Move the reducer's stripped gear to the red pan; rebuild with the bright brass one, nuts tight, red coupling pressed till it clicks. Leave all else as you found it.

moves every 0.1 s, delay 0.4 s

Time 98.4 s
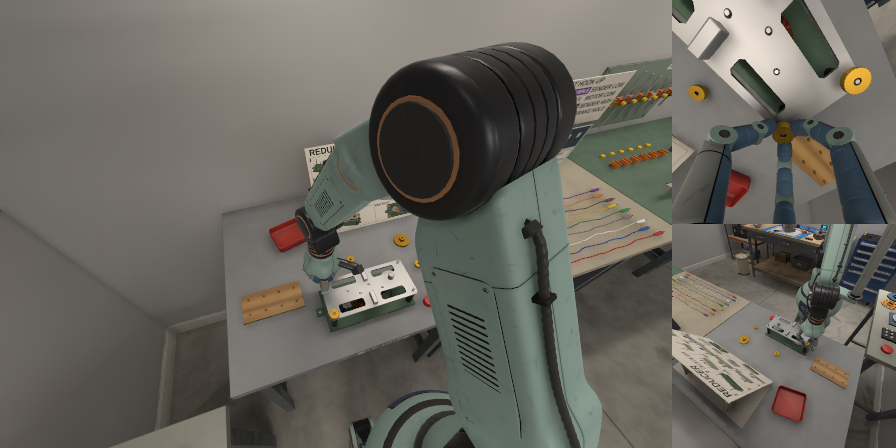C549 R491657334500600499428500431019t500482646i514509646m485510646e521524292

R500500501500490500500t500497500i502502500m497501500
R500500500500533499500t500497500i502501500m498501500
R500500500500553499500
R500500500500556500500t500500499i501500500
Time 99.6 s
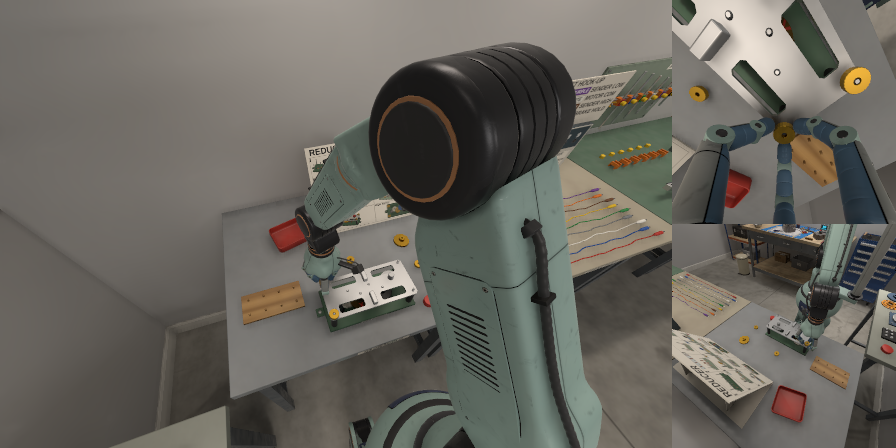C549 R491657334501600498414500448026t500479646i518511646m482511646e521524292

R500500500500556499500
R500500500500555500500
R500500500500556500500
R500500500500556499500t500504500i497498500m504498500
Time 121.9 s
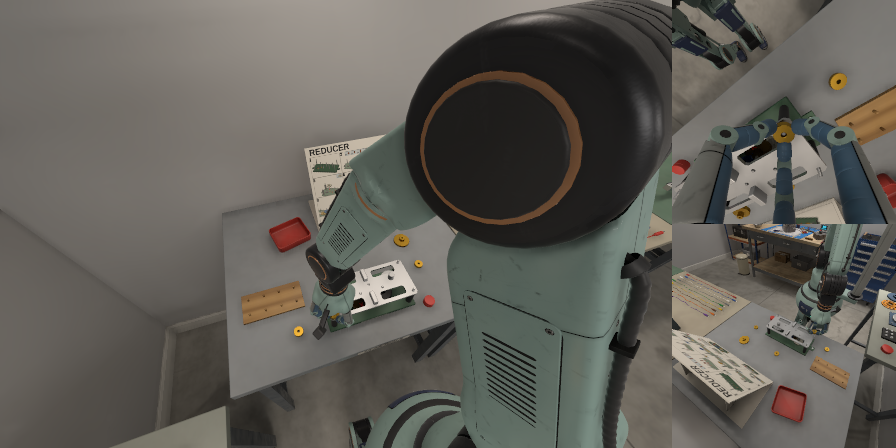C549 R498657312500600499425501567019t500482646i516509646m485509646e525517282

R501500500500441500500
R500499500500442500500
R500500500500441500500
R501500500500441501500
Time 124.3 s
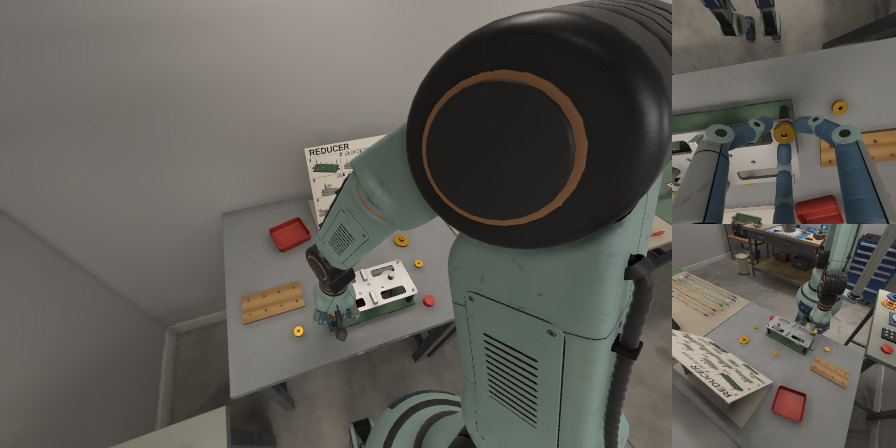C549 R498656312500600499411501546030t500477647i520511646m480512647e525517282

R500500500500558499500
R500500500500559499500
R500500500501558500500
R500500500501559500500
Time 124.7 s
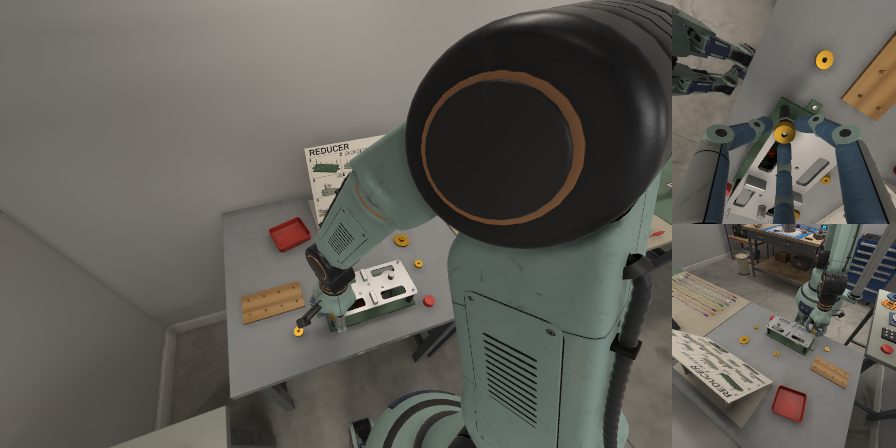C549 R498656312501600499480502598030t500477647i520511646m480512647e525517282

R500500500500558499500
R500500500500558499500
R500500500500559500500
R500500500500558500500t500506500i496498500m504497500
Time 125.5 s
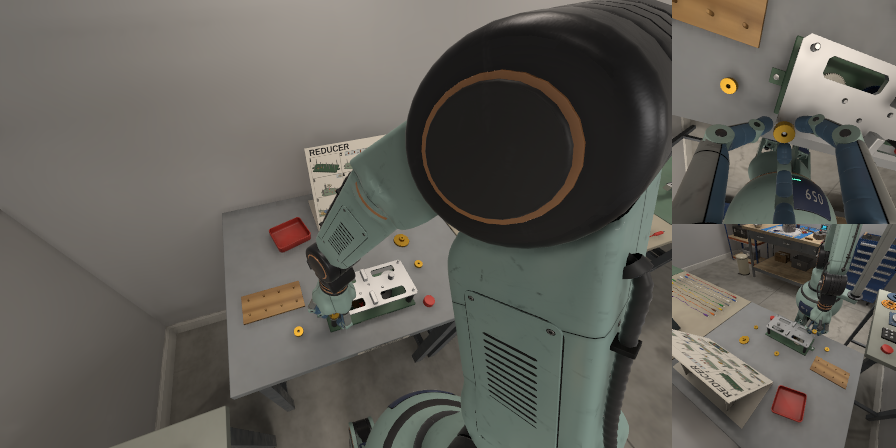C549 R498656312500600498599500487029t500478647i520511646m481512647e525517282

Rt500508496i492496496m508495495
Rt500512495i489494494m511492493
R500500500500491500500
R500500500500468500500
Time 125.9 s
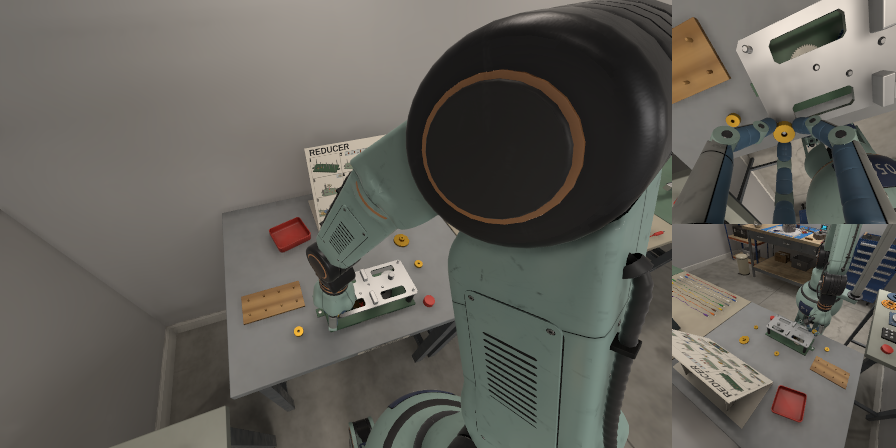C549 R498656312500600498583499444022t500481647i517510647m484510647e525517282

R500499500500449500500
R500499500500443500500t500511495i490492494m513492493
R500500500500441501500t500513494i488490493m514491492
R500500500500441501500t500514494i487489492m516490491
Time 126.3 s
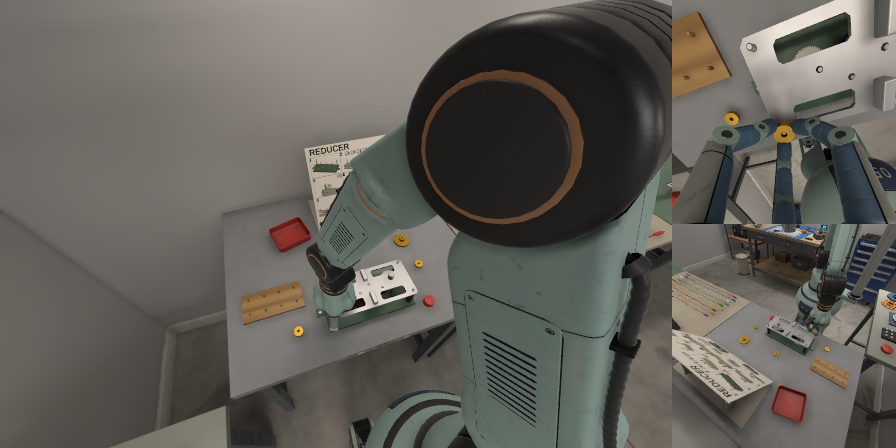C549 R498657312500600498593499464020t500483647i515510646m485509646e525517282

R500499500500441501500
R500499500500441501500
R500499500500441500500
R500499500500441500500
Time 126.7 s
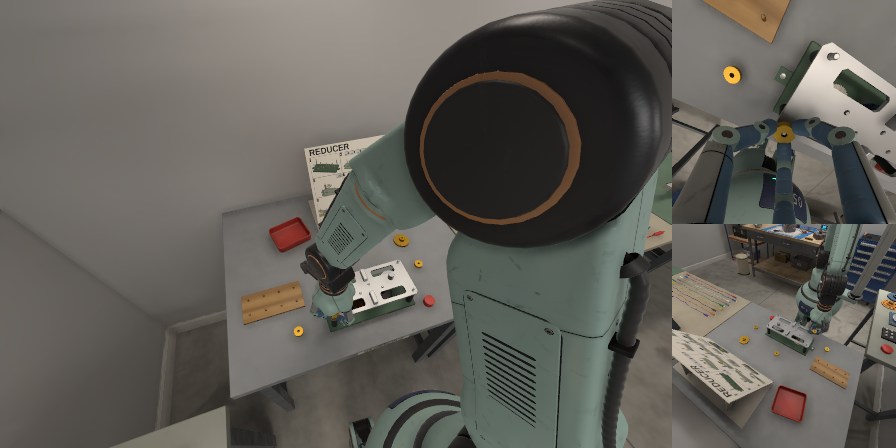C549 R498657312501600498592500539019t500483646i515510646m485509646e525517282

R500500500500441500500
R500500500500442501500
R500499499499442501500
R500499500499441500500
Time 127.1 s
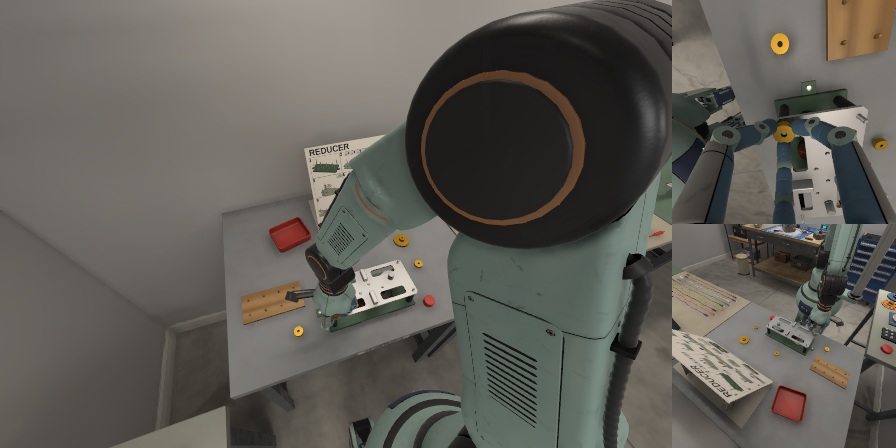C549 R498657312501600499527501596019t500483647i515510646m485509646e525517282

R500500500500442500500
R500499499500441501500
R500499499500441501500
R500500499500441500500i488489492m515490491
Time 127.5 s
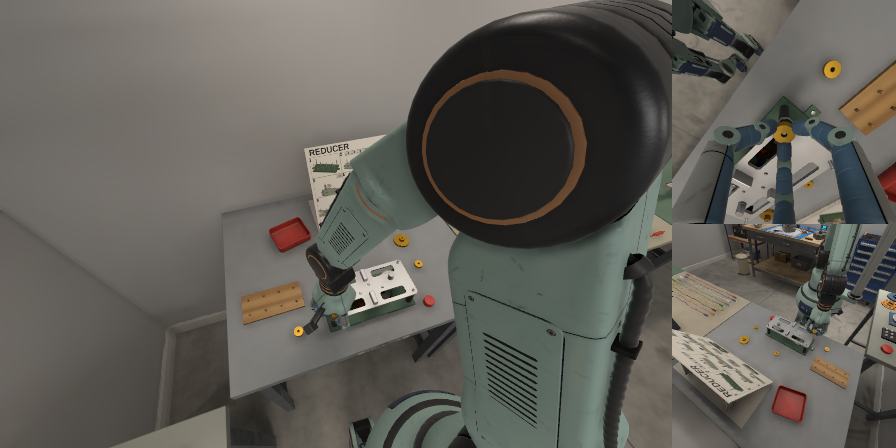C549 R498656312500600499442501582019t500483647i515510646m485509646e525517282

R500499499500441500500
R500499500500442500500
R501500500500441501500
R501500499500441501500
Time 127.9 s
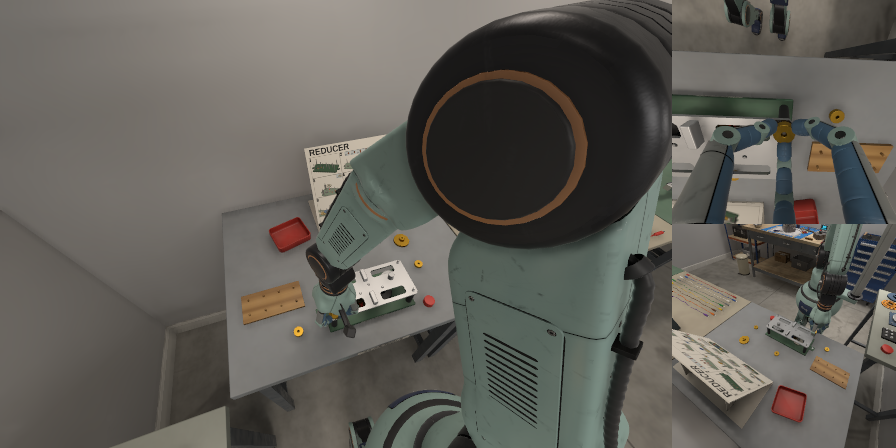C549 R498656312501600499400500494019t500483647i515510646m485509646e525517282

R500499499500442500500
R500499500500442500500i489488493
R501500500499441500500t500509496i493493496m509494495
R501499500500441500500t500501499i499499499m502499499
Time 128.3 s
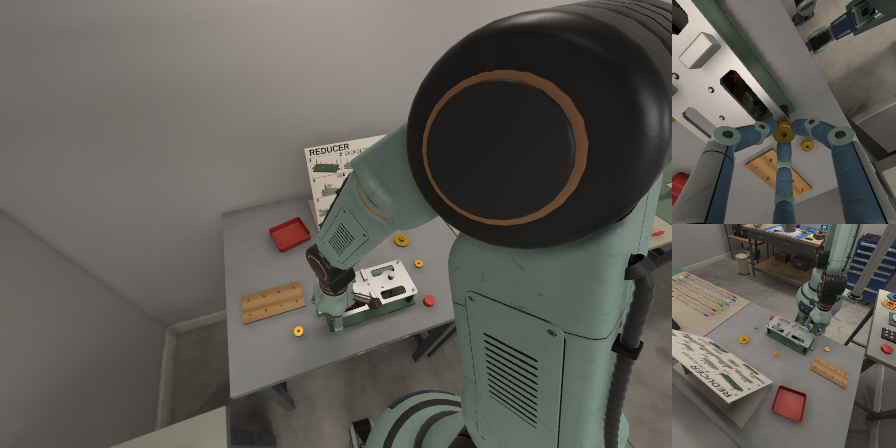C549 R498656312500600499433499426019t500483647i515509646m485509646e525517282

R501499500500459500500t500498500i501501500m498501500
R500500500500504500500t500496500i503502500m497502500
R500500500500541500500t500496500i504502500m497502500
R500500500500554500500i503501500
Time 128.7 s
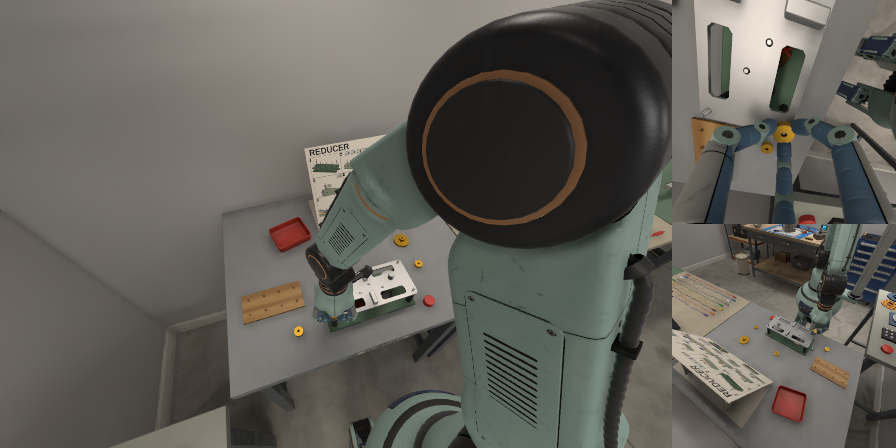C549 R498656312500600499515499401020t500482647i515509646m485509646e525517282

R500500500500556500500t500498500i501500500
R500500500500556499500
R500500500500556499500i501500501
R500500500500557500500
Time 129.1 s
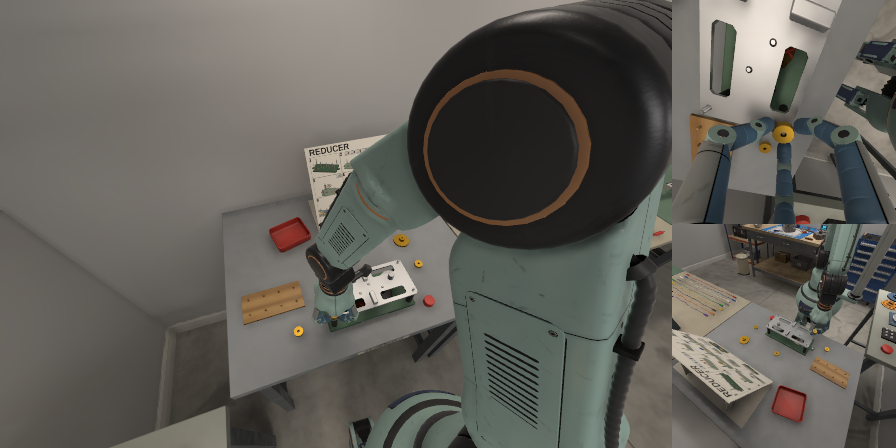C549 R498656312500600499488499401029t500477647i519512646m481511646e525517282

R500500500500556500500
R500500500500556499500m499500500
R500500500500556499500
R500500500500556500500
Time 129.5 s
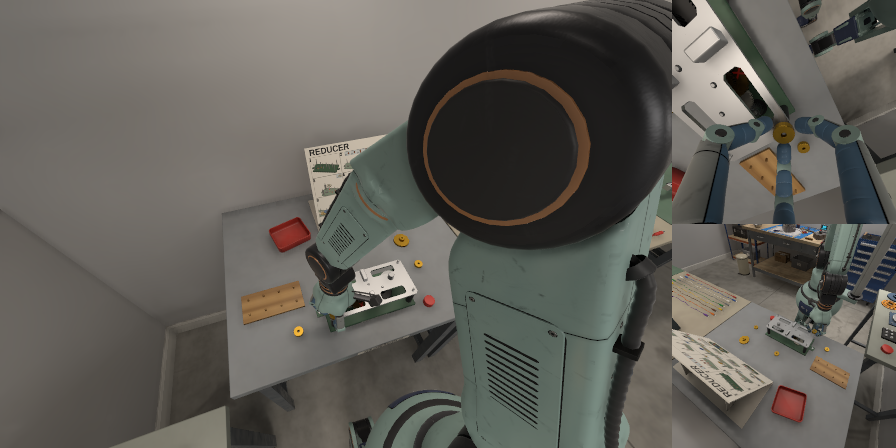C549 R498656312501600499423500436030t500477647i520512646m480511647e525517282

R500500500500556500500
R500500500500556499500
R500500500500557499500
R500500500500556500500
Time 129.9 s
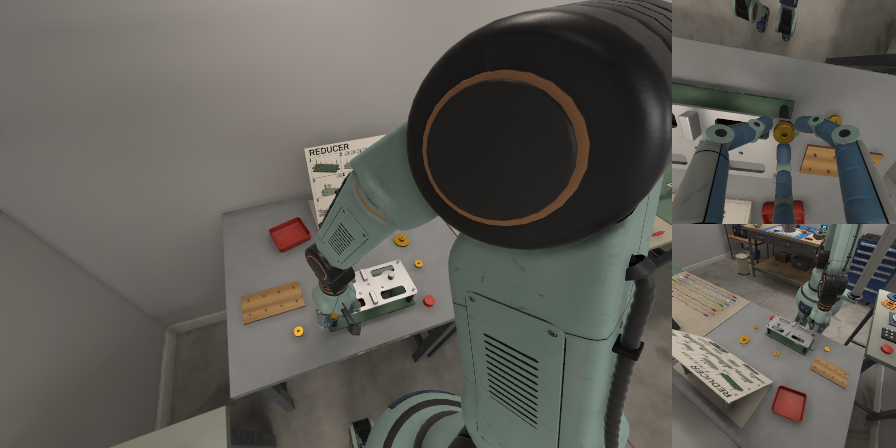C549 R498656312501600499401501516031t500477647i520512647m480511647e525517282

R500500500500556500500t500506500i495497500m504498500
R500500500500556499500
R500500500500547499500t500506500i495497500m504498500
R500500500501525500500t500501500m505498500
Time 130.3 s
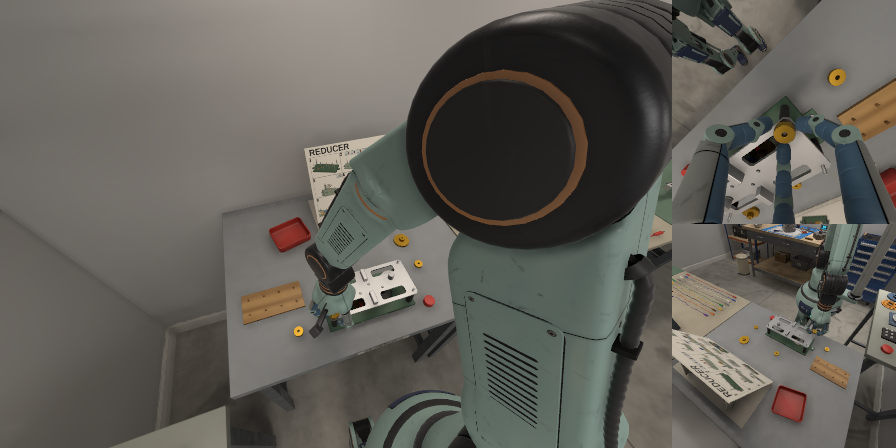C549 R498656312501600499448502585031t500477647i520512647m480511647e525517282

R500500500501507500500t500501499i499500499m505498500
R500500500500501500500t500505498i495499498m503498499
Rt500510496i488495495m508495495
Rt500512495i485493493m511493493
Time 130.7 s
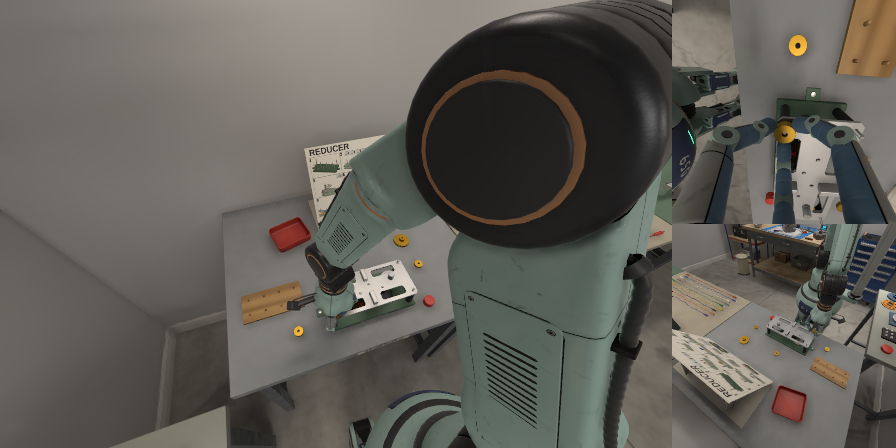C549 R498656312501600498519501598023t500481648i517509647m483510647e525517282

R500500500500491500500
R501500501500469500500
R501499501500451501500i487494494
R500499500500445501500t500512495i486493493m513493493
R500499500500443500500t500513494i484492492m515492492
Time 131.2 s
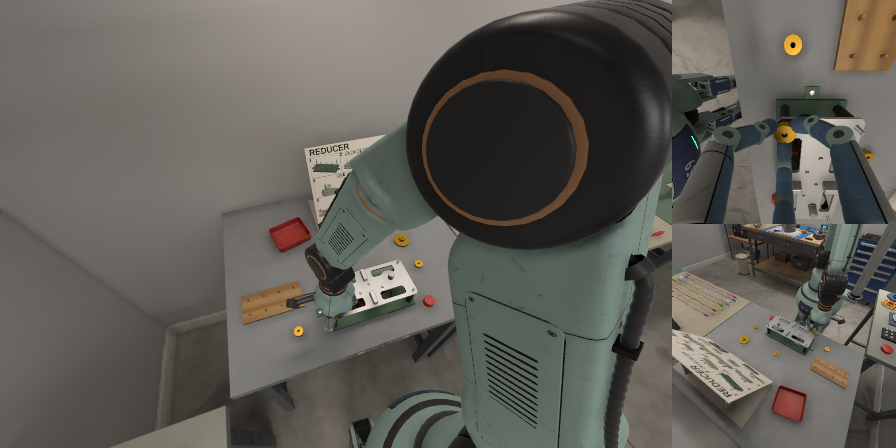C549 R498656312501600499521501598020t500483647i516508647m484509647e525517282

R500499501500443500500t500514493i483491490m517490490
R500499501500444500500
R500498501500444500500
R500498501500444501500
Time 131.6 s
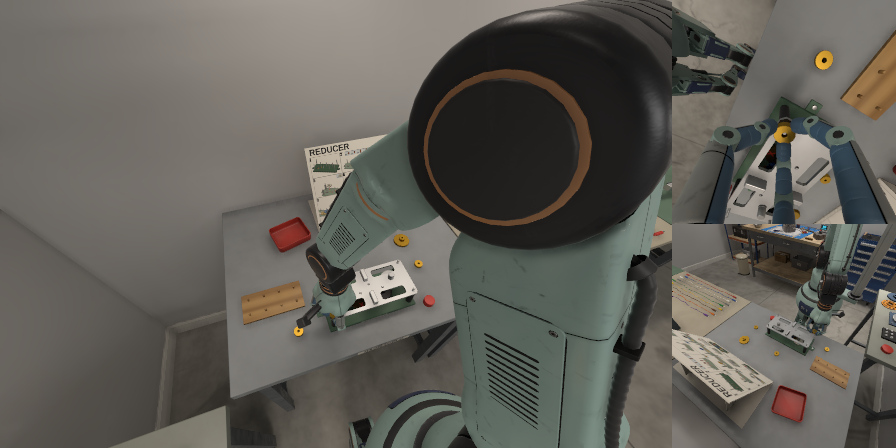C549 R498656312500600499460501592019t500483647i516508647m484509646e525517282

R500498500499444501500
R499498500500444500500
R499498500500443500500
R499498500500443500500
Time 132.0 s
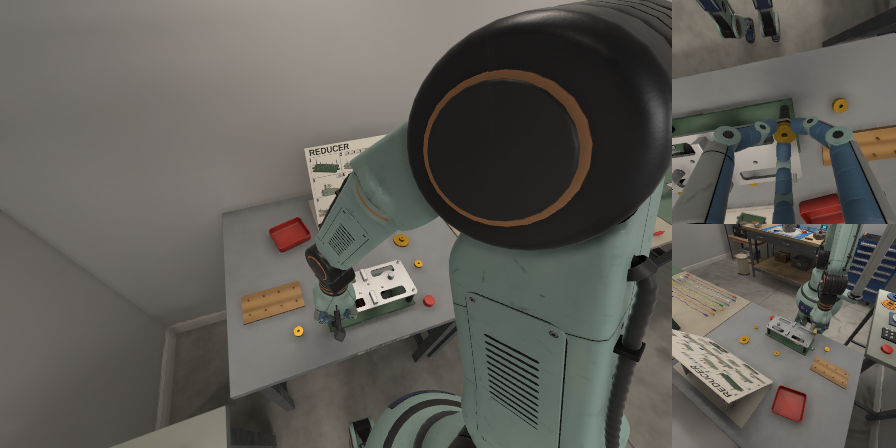C549 R498656312501600499404501529019t500483647i516508647m484509646e525517281

R500498500500444501500
R500497499500444501500
R499497499500444500500
R500498499500444500500
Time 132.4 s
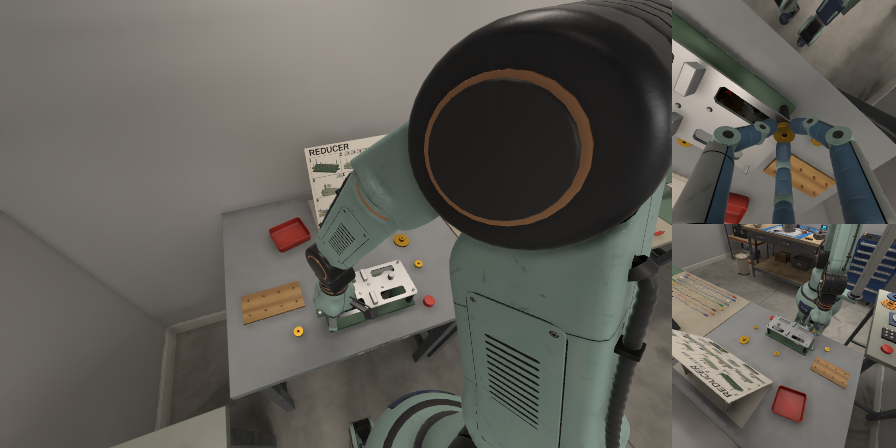C549 R498656312501600499422500437019t500483647i515508646m484508646e525517281

R500500499499444500500
R500500499499453500500
R500500499500475501500
R500500499500493501500
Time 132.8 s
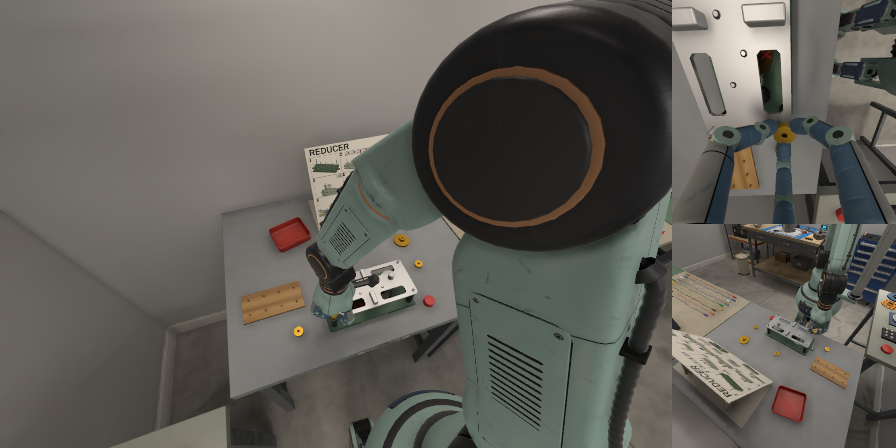C549 R498655312500600499485499401019t500483647i516508646m484509646e525516281

hold
Rt500513494i483493491m517491490
R500496499500502500500
R500489499500505500500
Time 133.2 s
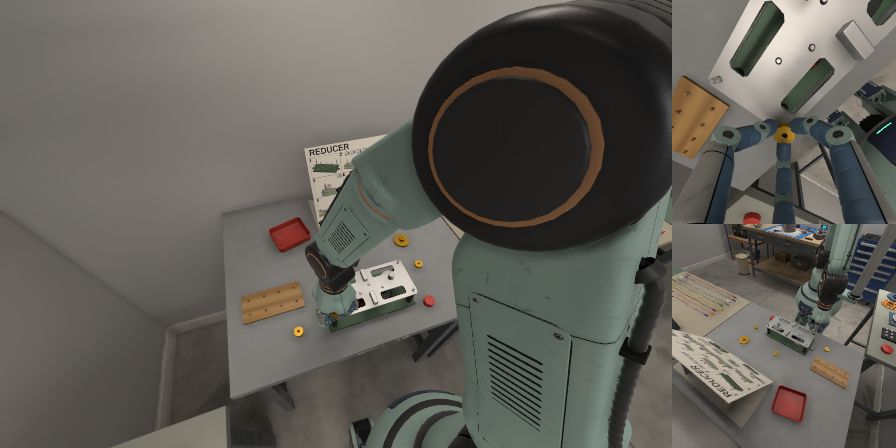C549 R498655312500600499548499412019t500483647i516507646m484509646e526516281

R500479497500511499500
R498466495500521499500t500512495i485493493m515491492
R495459493500528500500t500509496i488495495m512493494
R493461491500530500500t500510495i486494493m514492492
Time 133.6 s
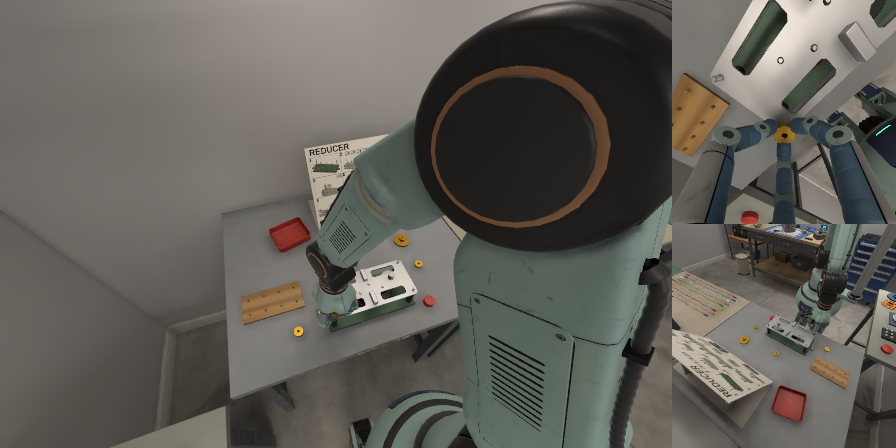C549 R498655312500600499548499412019t500483647i516508646m484509646e526516280

R492471489500530500500t500512495i484493492m516491491
R491486487500530500500t500513494i482492491m517490490
R490505486499530500500
R490524487499530500500
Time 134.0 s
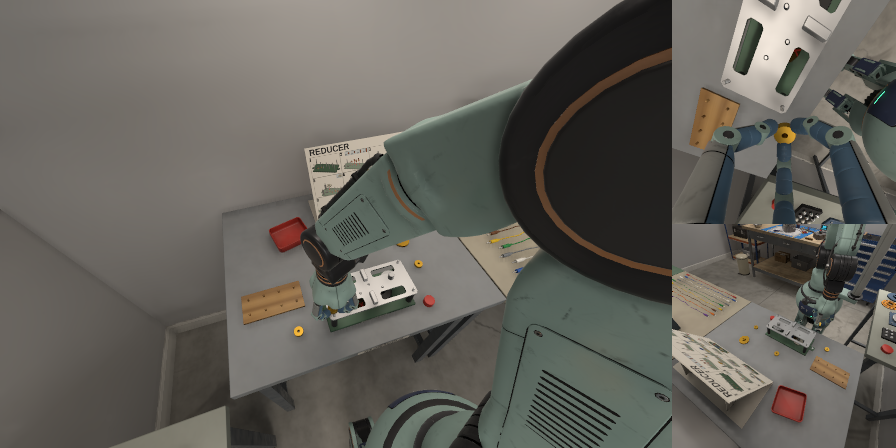C549 R497641310500600499521499402019t500483647i516508647m484509646e533511270

R492538489500530500500
R494545492500530500500
R495548494500530500500
R497549496500530500500
